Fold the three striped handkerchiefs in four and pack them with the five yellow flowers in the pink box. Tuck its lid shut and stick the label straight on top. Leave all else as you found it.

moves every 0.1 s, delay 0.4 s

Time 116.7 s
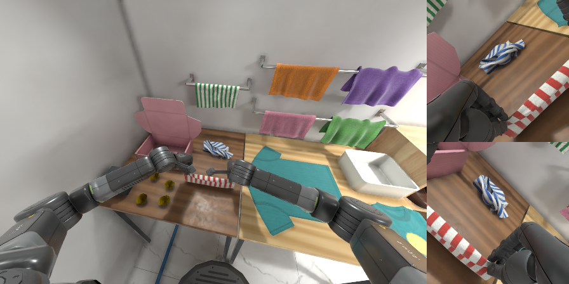C543 R520645343500600500504500600000t516537626i523551626m504551627r488547622l472549609e590599282 L470646354500600500462500408000t514461625i522449626m504450625r487453621l472452610e396599287 E508542

R497514481 L497514481
R497514481 L497513481
R497513481e501507493 L497513481
R497512481e501506493 L497512481
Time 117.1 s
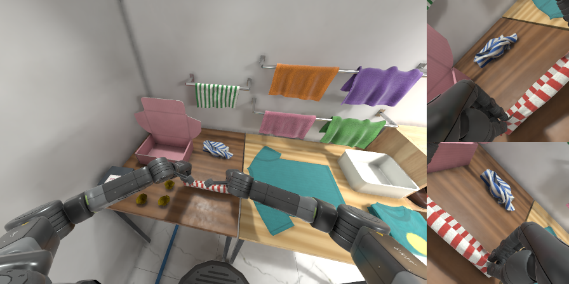C543 R518652337500600500504500600000t516537626i523551626m504551627r488547622l472549609e590603279 L468652347500600500462500407000t514461625i522449626m504450625r487453621l472452610e393601282 E508542

R497512482 L497512481
R497511482 L497510482
R498509485 L498509485
R499505489 L498506489
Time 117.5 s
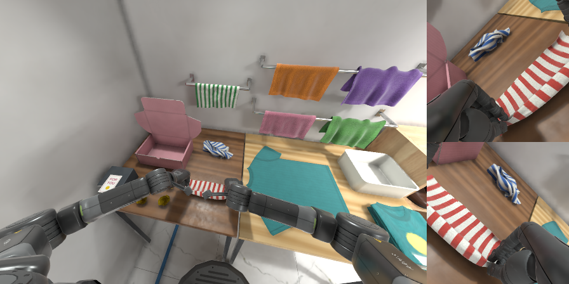C543 R517657329500600500504500600000t516537626i523551626m504551627r488547622l472549609e590607275 L467658340500600500462500407000t514461625i522449626m504450625r487453621l472452610e390602277 E508542

R500503494
L500500498
hold
hold
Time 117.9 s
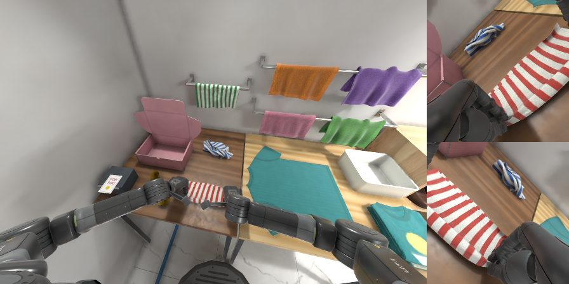C543 R515662323500600500504500600000t516537626i523551626m504551627r488547622l472549609e590610272 L466662334500600500462500407000t514461625i522449626m504450625r487453621l472452610e388603273 E508542

hold
hold
hold
hold
Rt500514495i498493497m500497497r500502500l499502500 L501498499t502489496i498506498m500501499r500498501l500498500
